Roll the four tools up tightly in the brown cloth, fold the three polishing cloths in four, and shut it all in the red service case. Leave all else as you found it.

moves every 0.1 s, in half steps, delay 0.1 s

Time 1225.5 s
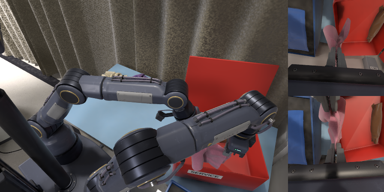C546 R572646322500600500535500594004e500584291 L550644330543588483537500593003e448599355

R495504446500498500500 L493506446
R500512455498498500500 L500512453498498498500
R506520462498496500500 L505518461496496501500e510520464
R514528473496496501500 L511530470496496501500e515528459
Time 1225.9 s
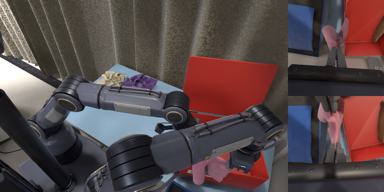C546 R572648314500600499534501594004e498584289 L551646321544588483536500593003e448600351

R521534480496496501500 L516534477496496501500e518532462
R522536488494494501500 L522538484494494501500e521534472
R523536492494494501500 L522536486494494501500e524534474
R519532493496494501500 L518534489496494501500e521532478
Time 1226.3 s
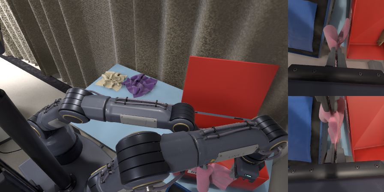C546 R577656310498600495530505595004e503585292 L555655316543588481532505595003e453608342

R515526493498496498500 L515526491498496500500e517528483
R510518496498498498500 L507518495498498500500e512520488
R506510497 L504510497e509514492
R502504500 L500504498e506508497
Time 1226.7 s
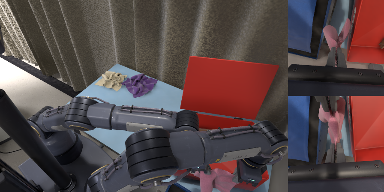C546 R580661309499600493528507596004e505586294 L558659314543588481530506595003e455611340

Le504506499
hold
L496498501
hold
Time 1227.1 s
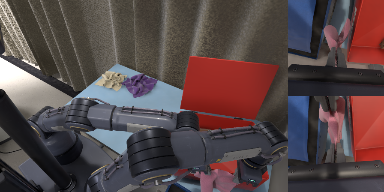C546 R580661309499600493528507596004e506586294 L558660314543588481530506595003e455612339

hold
L498498502500498500500
hold
hold
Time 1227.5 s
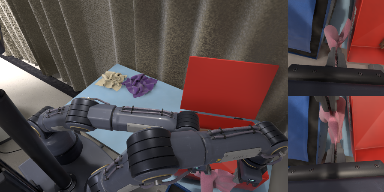C546 R580661309499600493528507596004e506586294 L559660315543588481529506595003e456612340

hold
R498500500498498500500 L498502502498500500500
R503506504 L503506504496500501500
R507512507494498503500 L507514507494498501500
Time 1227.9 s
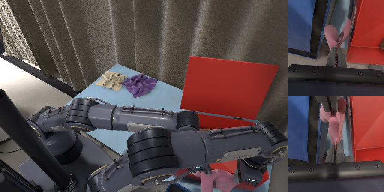C546 R580661309498600492528508596004e506587294 L559660315543588480529507595003e456612340

R512518510492498503500 L512520508492498501500
R517524513490496502500 L516526511490498502500
R521528517488496502500 L521528515487498504500
R522528523485496505500 L522528519485498505500
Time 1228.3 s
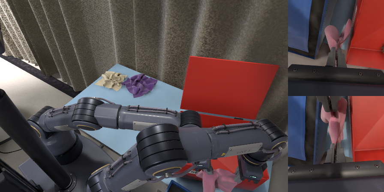C546 R585667311496599485525515596004e513589300 L563666317542587474528515595003e461616344

R521526527485498505500 L520526523483498505500
R517520529482498503500 L517520527482498503500
R513514530482498503500 L512516532482498503500
R510512537481498505500 L510512535481500505500
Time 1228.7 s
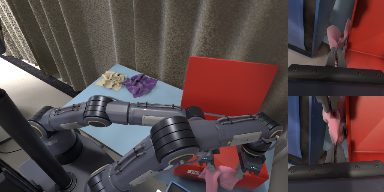C546 R589671317493596474523527593004e521594309 L567670323539585464526527593003e466620351

R509510539481500505500 L509510539481500505500
R509512537482500503500 L509512539483500505500
R506512535484500503500 L506512535485500505500
R506516532486500502500 L506516532487500504500
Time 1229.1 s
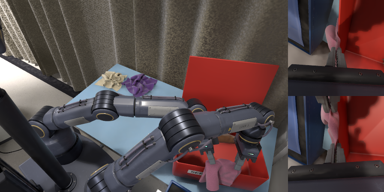C546 R591674325490592462522539589004e526600318 L570673330536581454524540589003e470624360

R507520531486500502500 L506520532486500502500
R507524529488500502500e522534547 L505526530488500502500
R505526528490500504500e520534543 L505526530490500502500
R504528526494500501500e518532533 L504528524492500501500
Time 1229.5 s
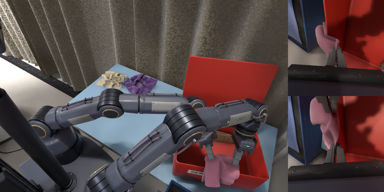C546 R593679331488588454521547586004e530606327 L572678337534578447524547585003e473629366

R504530522494500501500 L502530522494500501500
R503528518 L501530518496500501500
R500528514496500501500 L501530516
R500526510 L500526510
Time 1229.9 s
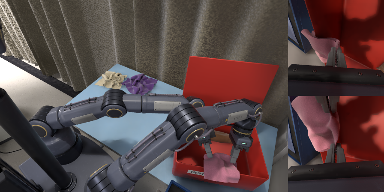C546 R594685335488587452521549584004e533611331 L573684340534576445523550583003e474632369

R497522509 L497520509
R497514505 L497516505
R496508503 L496510503
hold
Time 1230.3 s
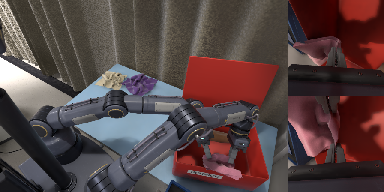C546 R594690337488587451521550584004e534613333 L573689342534576445523550583003e475635370

hold
R498498500
hold
L496498501
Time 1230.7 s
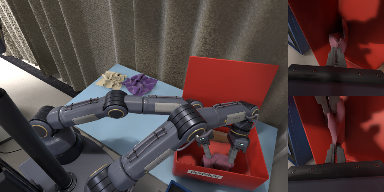C546 R595690337488587451521550584004e534614333 L573689342534576445523550583003e475635370

hold
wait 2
R496498503 L496500501
R497502505 L497502505
R499506508502500500500 L498506511
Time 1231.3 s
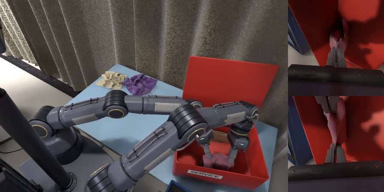C546 R594690337488587451521550584004e534614333 L573689342534576445523550583003e475635371

R500510512 L498508514
R501512518502500500500 L499512518502500500500
R502516522 L500516522
R502518524502500498500 L500518524504498499500
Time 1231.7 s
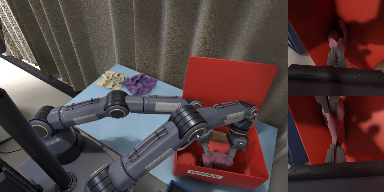C546 R595693341488587453521549585004e536617335 L574692346534577446523549584003e476637372

R502520524504500497500 L501520526
R503520526 L501518526504500499500
R504518526506500499500 L501520528506500499500
R503518526508500499500 L503518526506500499500
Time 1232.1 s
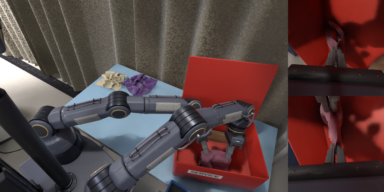C546 R597697346488589455522546586004e537620337 L575696352534578448523546586003e477641374

R503518526508500497500 L501518526508500499500
R503518528508500497500 L501518528508500499500
R503516528510500496500 L501518528510500496500
R503516528510500498500 L501520528510500496500
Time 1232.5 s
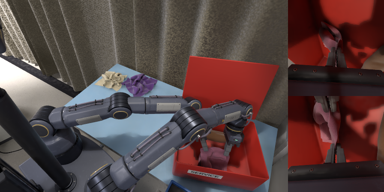C546 R598702352490591460522541589004e538623338 L576701357535581453524541588003e477644376

R503516528510500498500 L503516528510500496500
R503518528511500496500 L501518528512500498500
R503518528511500496500 L501518528511500496500
R503516526513500496500 L501516526513498496500
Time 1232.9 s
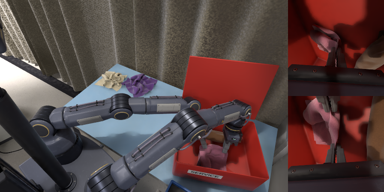C546 R599706358492594467523534591004e539625339 L577705363537583459525534591003e478646377

R503516526515500495500 L501516526513498496500
R503514526515500495500 L500514524515500495500
R502514524515500495500 L500514524515500495500
R501512520513500496500 L500512520514500498500
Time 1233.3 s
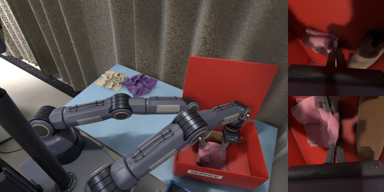C546 R600709363494597477524524594004e540625338 L578708368540586467525524594003e477645376

R501508516512500498500 L501510516512500498500
R500506510508500499500 L498506511508500497500
R499504506 L497504507506500497500
R497500505
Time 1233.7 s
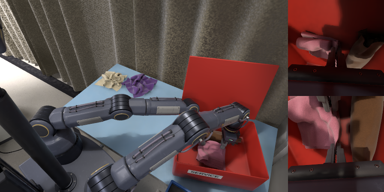C546 R600711365495598483524518595004e540625337 L578710371541587472526518595003e478646376

hold
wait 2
R498498498502500500514 L496498501500500500515
hold
hold
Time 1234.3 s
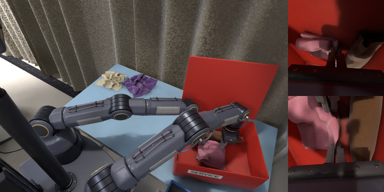C546 R600711366495598483524517595004e540625337 L579710371541587473526517595003e478645375

hold
hold
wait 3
R496496501
R496496503502500498500 L496496501
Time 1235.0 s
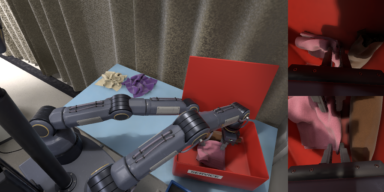C546 R600711366495599484524517595018e540625337 L579710371541587473526517595018e478645375

R499492504 L496492503502500500500
R499490506504498497503 L497488505504500497503
R499486506506498497500 L499484504506500497500
R497482505506500497504 L499482504506500497504
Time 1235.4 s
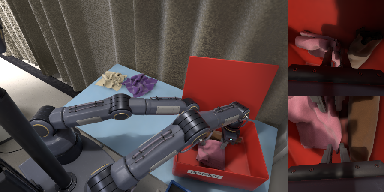C546 R601710367497599486524514596018e540623336 L579708372542587475526515595018e477644375

R496476501504500499500 L496478501506500499500
R496474499504500499506 L496474499504500499500
R495468495504500499500 L493468495504500499500
R494462491504500499500 L492462491504500497505
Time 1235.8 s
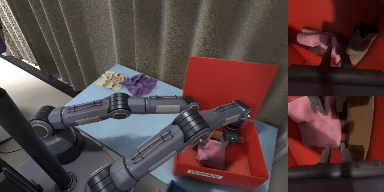C546 R601705367498599489524511596025e538620334 L579704372542588478526512596022e477641373

R489454486504500499500 L487452486504500497500
R487448482504500499505 L485448482504500499500
R484442480 L484442478
R484442478502500500500 L484444478502500500503
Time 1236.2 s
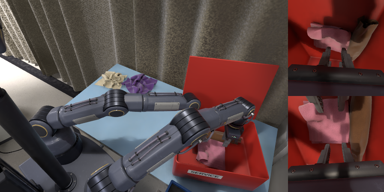C546 R599696364498600491524509597030e536615330 L577695369543588480526509596027e474634371

R484444478 L484444480502500500500
R486450480502500500500 L484450480504500499500
R489462486 L487462486e491484481
R490474490 L490474492
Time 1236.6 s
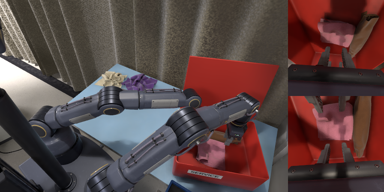C546 R597686360498600493524507597030e532608325 L575684365544588482526507596030e471627367

R493486495 L495486495
hold
hold
hold
R492492499502502498500 L492494499
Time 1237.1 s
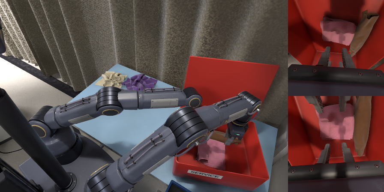C546 R596684359498600493524508597030e531606324 L574682364543588482526507596030e471625365

R487488496 L486490498500502498500
R476480492502504500500 L477480496502504498500
R468474489502506500500 L468472493502506500500
R459462487504506499500 L460462493504508499500
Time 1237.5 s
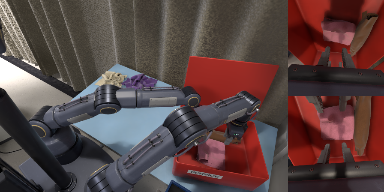C546 R593681358499600494526506596030e528602321 L572680364544588481528506596030e467619364

R451456484504508497500 L452458492504508499500
R446452483504510499500 L447454489504508497500
R442450484504510499500 L443452490504510497500
R442452484504510499500 L444452492506512499500
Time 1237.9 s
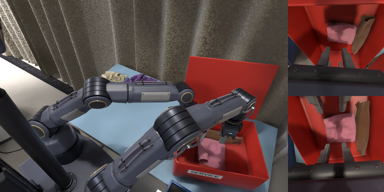C546 R585674355500600496531503595030e521595315 L564672362544588481533504594030e461610362

R441454486504512499503 L442452496506512499500
R439458490504516499500 L442458504504514499500
R435462497502520500500 L440464515502518500503
R430470506502524500500 L438472527502524500500
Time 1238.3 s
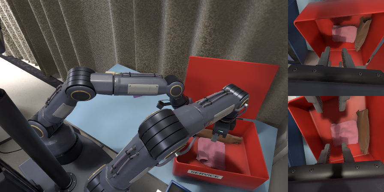C546 R572664353501600500541500591032e509587305 L551662361543588480542500591030e448597363

R425478513502528500500 L436478538502530500504
R422484520500532500500 L435484546500534500500
R419488526500536500500 L432488554500536500500
R420490528500538500500 L431490559500538500500
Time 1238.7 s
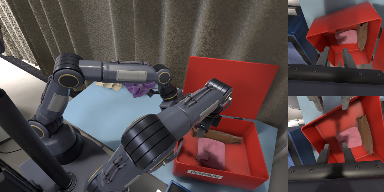C546 R559660355501600500557499582033e504585300 L540659368539588473558499581034e441592370

R418492529500538500503 L429492559500538502500
R424494528500536502500 L433494556502536502500
R428494531500536502504 L433496558504536501503
R437498535500534502500 L433500560508536501500
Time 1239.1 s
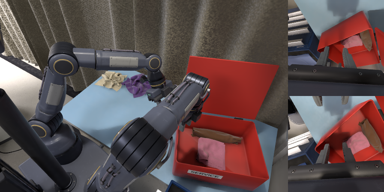C546 R541658362501600500578499562037e499584296 L525657382529588464579499561034e433589383

R446502540500532500500 L437506560510534500500
R457506544500530500500 L439512559516532499500e480494516
R467510546500528500500 L443516559518532499500
R474512547500526500500 L445518554520532499500
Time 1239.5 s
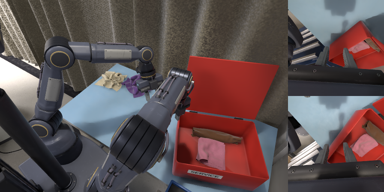C546 R531659370501600500590499543037e500583301 L512659394521591466592494540037e428587388

R476514549502526500503e500500545 L445520558522530498500
R476512551502526500500 L445520556524528498503
R476514551500526500500 L443520559524530498500
R476514551500526502500 L445518558524530498500
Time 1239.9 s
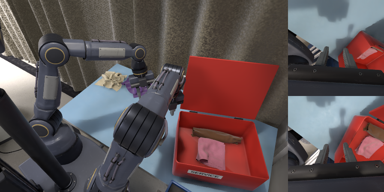C546 R527662379501600500596499528037e500583308 L503663404517595474597489521037e423586389

R476514551502524500500 L448520560522530498500
R478514549502524500500 L449518558522530498500
R476514551500526500500 L449520558522528498500
R479518552500528500500 L452522561520526499500
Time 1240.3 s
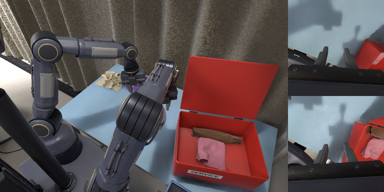C546 R522666391501600500600499508040e500585320 L491667418514598488599485494040e415584392

R479522556502526500500 L456526564516524501500
R482526560502528500500 L459530570513522504500
R482528562500528500500 L465532569509518505500
R481532566500528500500 L468536573505514507500
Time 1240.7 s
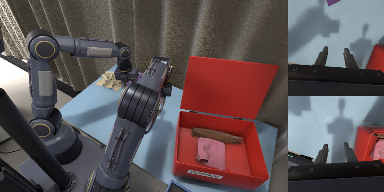C546 R518670403501600500599499488040e499588333 L482673432512599496596488476040e414585396

R483534566502528500500 L472536574503512508500
R483536566502530500500 L475538575503512508500
R483536568502530500500 L475538575503512508500
R483534566502528500500 L474538574503512508500
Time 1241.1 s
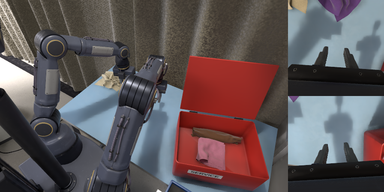C546 R515677415501600500595499470040e497592343 L477680445507600498595493468040e418588402

R484532562502526500500 L476534569503510506500
R487526551500522500500 L477528557503508506500
R489522543500520500500 L482522546503508506500
R493514528502514500500 L487516531
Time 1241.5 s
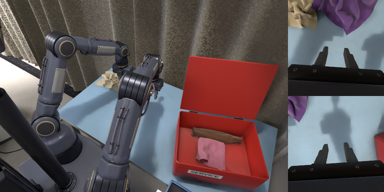C546 R512684428501600500588499453040e495600355 L472687460502600499592497461040e422594409

R497508517502508500500 L493510519502502502500
R497502507
hold
L500498498
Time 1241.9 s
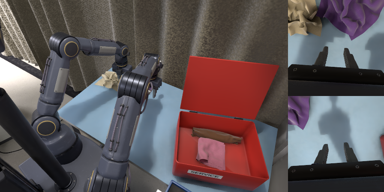C546 R511686433501600500585499447040e494603360 L471690465500600500591500459040e424596412

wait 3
R501500496 L501498496
R503500495 L503498495
hold
R502498498
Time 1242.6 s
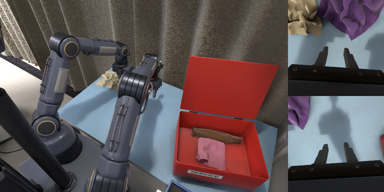C546 R512686432501600500585499447040e494603359 L471690465500600500591500459040e424596412

hold
hold
B500502501
B499512506
B497527514
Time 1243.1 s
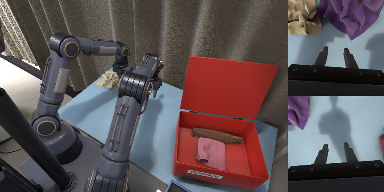C546 R512686433501600500585500447040e494603360 L471690465500600500591500459040e424596412

B494542522
B493552527
B492557529
B493557529
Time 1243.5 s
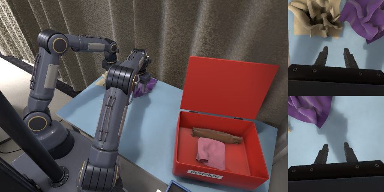C546 R489686448501600500588500453040e473603376 L446690477500600500594500465040e399596423

B494548526
B495537520
B497521511
hold
